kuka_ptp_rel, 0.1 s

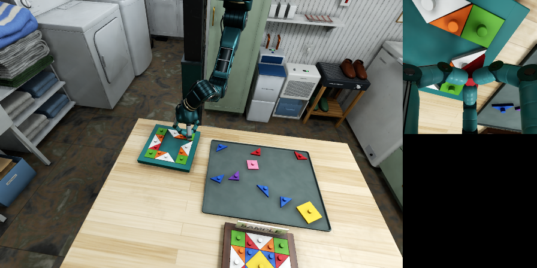R joints 102 40 87 -40 -113 -108, -85 -487 75, 3 -15 -99, 98 -21 6, 9, tips 0 -12 136, 11 6 136, -11 7 136. Torso joints 603. Base. Camera 15 -1083 732, -5 68 -73, 99 10 4

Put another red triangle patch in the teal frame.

PTP_REL {A1 1.24, A2 -0.05, A3 0.21, A4 -0.88, A5 0.27, A6 -4.80}
GRIP(0.0)
